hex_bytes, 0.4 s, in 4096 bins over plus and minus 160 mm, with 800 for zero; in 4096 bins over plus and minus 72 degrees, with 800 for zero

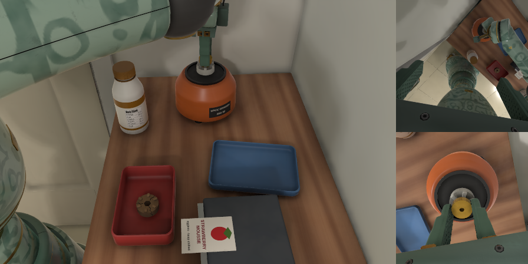R 11 396 649, 0 100 -1, 12 1 99, 28. L -129 -82 716, 6 100 4, 54 0 -84, 110. Camera 1339, -1 69 72, 100 1 0

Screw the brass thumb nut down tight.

7FA80C802801801A41C9A800800800800800800000
